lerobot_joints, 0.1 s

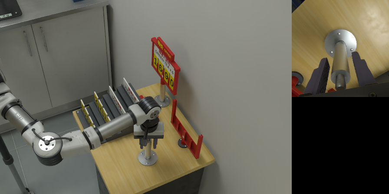R joints 60 80 -84 83 -101 94 121, 795 -183 91, 0 0 -100, -99 15 0, 40. Torso joints 674. Camera 623 -1024 1288, 13 67 -73, 99 -17 1
{"j1.pos": 59.8, "j2.pos": 79.6, "j3.pos": -84.1, "j4.pos": 83.1, "j5.pos": -100.9, "j6.pos": 94.4, "j7.pos": 121.0, "grip.pos": 36, "t1.pos": 673.6}

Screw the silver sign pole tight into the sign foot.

{"j1.pos": 59.8, "j2.pos": 79.6, "j3.pos": -84.0, "j4.pos": 83.1, "j5.pos": -100.8, "j6.pos": 94.4, "j7.pos": 121.2, "grip.pos": 37, "t1.pos": 673.6}
